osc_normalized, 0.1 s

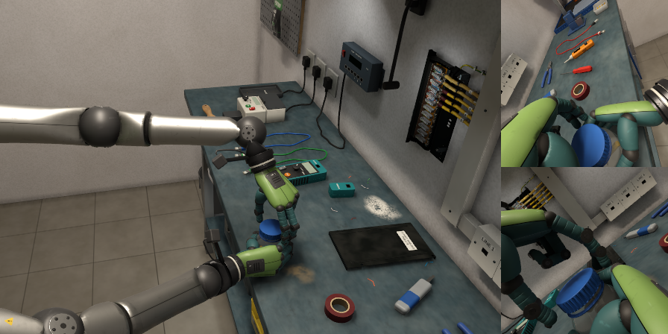R 768 137 57, 45 88 -15, 89 -43 13, 34, tips 15 16 123, 21 68 124, 4 61 124, -12 67 121, -28 88 110. L 755 112 102, 0 -1 -100, -52 86 -1, 73, tips 15 -4 124, 24 -94 125, 6 -89 126, -10 -40 61, -21 -39 56. Camera 554 -650 784, 16 82 -55, 99 -17 3

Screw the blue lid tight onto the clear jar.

[0.000, 0.001, 0.000, 0.000, 0.000, 0.000, 0.61, 0.000, 0.000, 0.000, 0.000, 0.000, 0.000, 0.000, 0.000, 0.000, 0.002, 0.010, 0.005, 0.000, 0.000, 0.000, 0.006, 0.004, 0.004, 0.000, 0.000, 0.167, -0.49, 0.000, 0.000, 0.000, -0.002, 0.023, 0.005, -0.002, 0.006, 0.000, 0.000, -0.001, 0.008, 0.000, 0.000, 0.000]
